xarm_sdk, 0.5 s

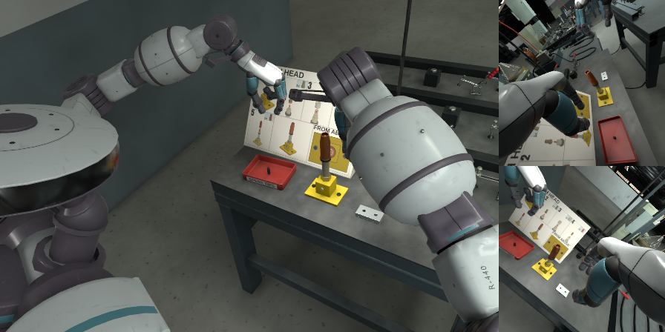R 733 -38 309, 3 -2 -100, 87 48 1, 49, tips 21 23 153, 30 93 154, 5 93 154. L 741 284 260, 1 0 -100, -59 81 0, 11, tips 22 -36 153, 23 -81 155, 8 -54 93. Camera 199 -498 849, 38 67 -64, 80 -59 -14
right.set_servo_cartesian([732.9, -38.0, 309.1, 179.2, 1.9, 118.9])
right.set_gripper_position(353)
right.move_thumb(21.1, 23.2, 152.8)
right.move_index(29.8, 93.4, 154.3)
right.move_middle(5.3, 92.8, 154.3)
left.set_servo_cartesian([740.6, 284.1, 259.5, -179.8, 0.2, -144.1])
left.set_gripper_position(79)
left.move_thumb(21.7, -35.7, 153.2)
left.move_index(23.1, -80.5, 154.8)
left.move_middle(8.4, -54.0, 92.6)

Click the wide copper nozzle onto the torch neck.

right.set_servo_cartesian([731.8, -41.7, 309.0, 179.6, 1.9, 118.9])
right.set_gripper_position(355)
right.move_thumb(21.4, 23.3, 152.8)
right.move_index(30.0, 93.1, 154.3)
right.move_middle(5.3, 92.6, 154.2)
left.set_servo_cartesian([741.1, 284.5, 259.1, -179.8, 0.2, -144.1])
left.set_gripper_position(81)
left.move_thumb(21.5, -35.9, 153.2)
left.move_index(22.7, -80.8, 154.7)
left.move_middle(8.8, -54.0, 92.0)
